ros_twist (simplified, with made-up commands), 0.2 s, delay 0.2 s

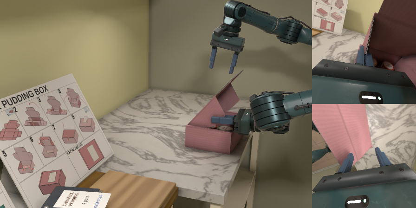R 551 -66 260, 17 3 -99, 99 -4 16, 65. L 526 84 114, 100 3 -7, 3 -100 5, 2. Base. Camera 223 1343 549, 37 -88 -29, -92 -39 1

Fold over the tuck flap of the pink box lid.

right_twist: {linear: {x: 0.000, y: 0.000, z: 0.000}, angular: {x: 0.00, y: 0.00, z: 0.00}}
right_gripper: {position: 0.065}
left_twist: {linear: {x: 0.000, y: 0.000, z: 0.000}, angular: {x: 0.00, y: 0.00, z: 0.00}}
left_gripper: {position: 0.004}
cmd_vel: {linear: {x: 0.000, y: 0.000}, angular: {z: 0.00}}
